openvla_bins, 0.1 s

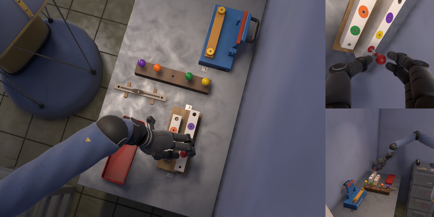R 61 143 1301, 61 31 73, 78 -37 -50, 33, tips 0 -28 177, 15 27 178, -15 26 178. Base. Camera 2225, -1 -18 -98

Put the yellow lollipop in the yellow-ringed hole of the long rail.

123 125 122 128 128 128 66 128 128 128 128 128 128 128 128 128 128 128 128
